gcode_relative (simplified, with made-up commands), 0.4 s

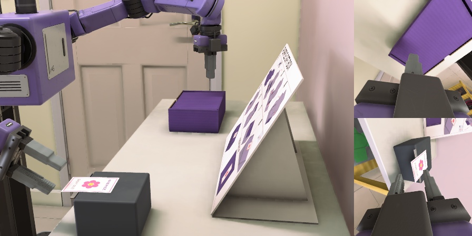R 307 -598 871, 86 -6 -50, 50 -3 86, 45. L 600 45 921, 0 0 -100, -92 -39 0, 0. Base. Camera 591 -1302 1198, -7 95 -30, 100 7 -3

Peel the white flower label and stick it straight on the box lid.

T1 G91 G1 X25.7 Y-4.7 Z0.3 A-0.1 B0.0 C0.6 S44.7
T2 G91 G1 X0.0 Y0.0 Z0.0 A0.0 B0.0 C0.0 S0.2
